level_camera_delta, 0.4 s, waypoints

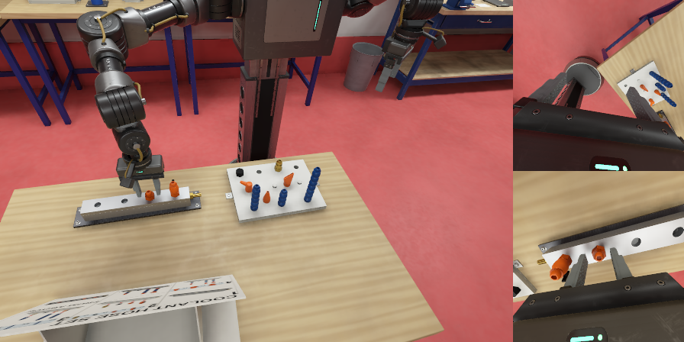R -264 650 520, 0 100 0, -98 0 -21, 42. L 430 391 791, 0 100 0, -60 0 -80, 110. Base. Camera 729, 6 72 69, 100 -8 0

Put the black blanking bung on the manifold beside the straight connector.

R540444523501462500500 L500500501 B500500500
